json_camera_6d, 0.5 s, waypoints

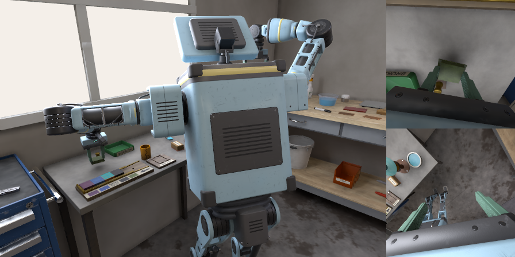R 337 -304 1323, 2 94 34, 97 -11 24, 110. L -476 144 1204, -5 89 45, -83 22 -52, 49. Base. Camera 584, -3 -94 -34
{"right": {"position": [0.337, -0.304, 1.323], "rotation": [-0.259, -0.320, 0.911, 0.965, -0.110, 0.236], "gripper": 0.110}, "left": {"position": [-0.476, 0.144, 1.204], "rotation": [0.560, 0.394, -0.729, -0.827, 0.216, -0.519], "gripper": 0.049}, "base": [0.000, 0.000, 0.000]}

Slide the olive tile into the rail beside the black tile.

{"right": {"position": [0.337, -0.304, 1.323], "rotation": [-0.259, -0.321, 0.911, 0.965, -0.110, 0.236], "gripper": 0.110}, "left": {"position": [-0.386, 0.142, 1.191], "rotation": [0.014, 0.466, -0.885, -0.999, 0.033, 0.002], "gripper": 0.037}, "base": [0.000, 0.000, 0.000]}
